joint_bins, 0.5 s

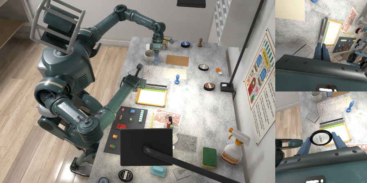R joints 103 37 -95 112 -64 46 -22, 401 29 173, 0 71 -71, 100 0 0, 69. L joints 112 61 -108 96 -56 75 30, 472 249 146, 2 -47 -88, 1 -88 47, 3. Torso joints 271. Base. Camera 590 -864 1086, -14 67 -73, 98 19 -2

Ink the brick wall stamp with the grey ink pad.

124 196 147 140 160 172 79 144 157 70 111 133 99 148 189 0 127 128 128 128
